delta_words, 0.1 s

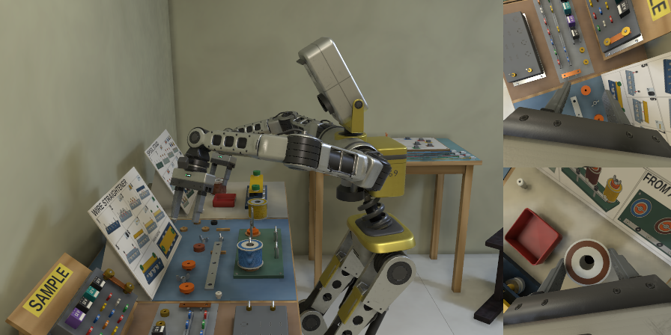R -165 676 2124, -28 91 -32, -75 0 67, 76. L -188 494 1255, -22 91 -36, -85 0 52, 59. Base. Camera 733, -1 28 96, 100 2 0

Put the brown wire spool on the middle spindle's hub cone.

R right 1 up 22 near 6 ccw 1 close 10 B500500500
